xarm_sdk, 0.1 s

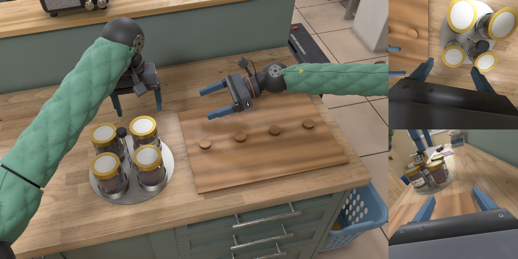R 811 225 76, -2 97 -26, 100 2 0, 90. L 742 415 169, 0 0 -100, 3 100 0, 90. Camera 81 366 811, 65 -9 -75, -18 -98 -5
right.set_servo_cartesian([811.2, 225.3, 76.0, -179.9, -75.0, 91.2])
right.set_gripper_position(692)
left.set_servo_cartesian([741.9, 415.2, 168.9, -180.0, 0.0, 178.4])
left.set_gripper_position(693)

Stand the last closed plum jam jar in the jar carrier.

right.set_servo_cartesian([811.9, 212.9, 88.0, -179.4, -74.9, 90.8])
left.set_servo_cartesian([741.1, 415.8, 198.6, -180.1, -0.1, 178.4])
left.set_gripper_position(697)
